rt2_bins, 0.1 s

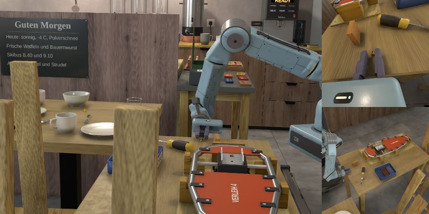R 556 -51 10, 35 91 -24, 93 -36 2, 18. Base. Camera 1077 1417 445, -25 -95 -21, -97 25 2

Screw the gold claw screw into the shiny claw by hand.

0 127 128 126 128 128 128 192 128 128 128
